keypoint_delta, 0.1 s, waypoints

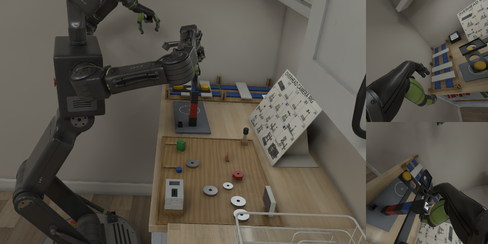R 85 506 1471, 33 94 8, -7 -6 100, 41, tips 15 19 124, 23 75 125, 6 74 125, -10 40 64, -22 40 56. L -146 420 1789, 16 99 7, -92 17 -35, 60, tips 15 -10 124, 24 -84 126, 6 -85 126, -10 -40 66, -21 -39 59. Base. Camera 1667, 3 46 89, 100 -5 0

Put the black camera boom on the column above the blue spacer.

R500484497501500496500498505t500500500i500500500m500500500r500500500l500500501 L500500500503499501495501498t500500500i500500500m500499500r500500499l500500499 B500500500
